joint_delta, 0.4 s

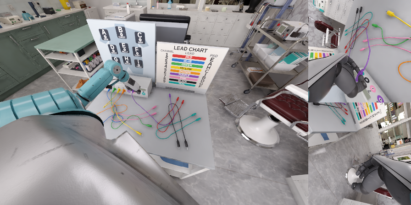R joints 99 83 -114 133 35 -49 29, 429 -339 178, 24 -34 -91, 82 57 0, 24, tips 15 27 124, 21 66 125, 4 66 125. L joints -8 48 26 110 60 -81 -69, 385 501 123, 20 45 -87, -53 80 29, 1, tips 18 -35 106, 18 -58 108, 7 -45 63. Torso joints 350. Base. Head 43 50. Camera 110 53 601, 47 44 -76, 68 -73 0

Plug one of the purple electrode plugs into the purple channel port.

R500500500500500499500500t500500500i500500500m500501500 L500525450324500557345499t502483490i504517489m500500500 B500500500
